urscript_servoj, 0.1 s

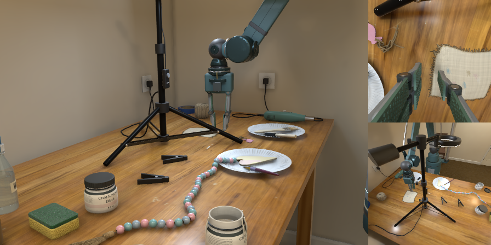R joints 4 26 145 0 90 -105, 701 -49 43, 0 -1 -100, 98 20 -1, 36. Torso joints 73. Camera 168 1242 376, 46 -86 -23, -88 -47 -2
servoj([0.0703, 0.4529, 2.5296, -0.0067, 1.5745, -1.8413])
rq_move(199)
set_torso([0.073])

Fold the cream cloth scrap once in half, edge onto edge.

servoj([0.0716, 0.4574, 2.5353, -0.0023, 1.5736, -1.8469])
